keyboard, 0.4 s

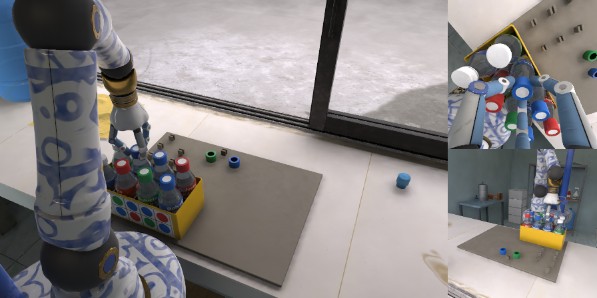R -244 571 706, 0 100 1, 100 0 8, 31, tips 0 -23 146, 20 12 146, -22 12 146. Base. Camera 748, -2 63 78, 100 3 0

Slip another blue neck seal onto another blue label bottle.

> d1 r16 z5 thumb 0 -7 2 index 8 5 2 middle -7 4 2
